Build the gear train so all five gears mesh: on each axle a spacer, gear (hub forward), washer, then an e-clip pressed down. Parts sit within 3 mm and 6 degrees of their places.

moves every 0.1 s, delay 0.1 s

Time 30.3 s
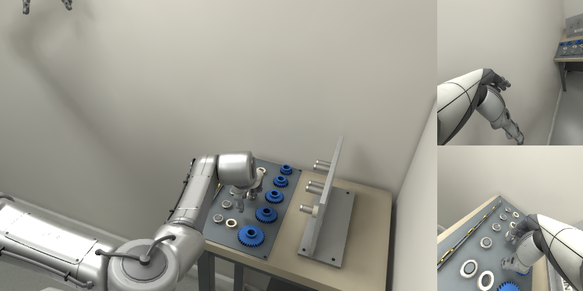C536 R512683434499600500540500592038t514524634i526578636m507578635r489543571e465625331 L363580539500600500413500450104t509510633i525388635m506387635r489387631e279589550

R495498492
R489497484
R483496475
R480497471
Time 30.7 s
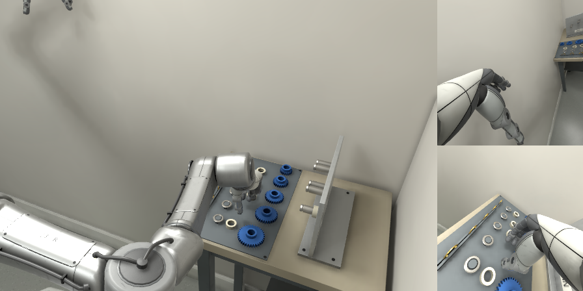C536 R510682431500600500540500592038t514524634i526578636m507578635r489543571e464624327 L363580540500600500413500450104t509510633i525388635m506387635r489387631e279589550

R482500473
R487503479
R493503489
hold
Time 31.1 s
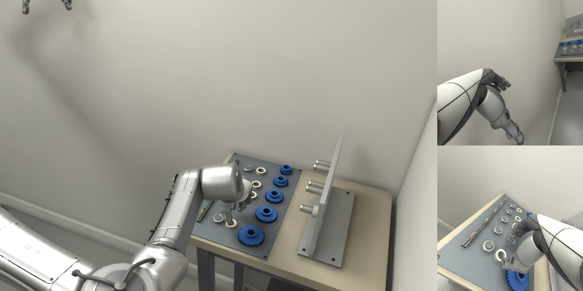C536 R503682421500600500540500592038t514524634i526578636m507578635r489543571e459622317 L363580539500600500413500450104t509510633i525388635m506387635r489387631e279589550

hold
R499499499
R499500499t500502500i500497500m500498500
R499508499t501505500i500494500m500495500
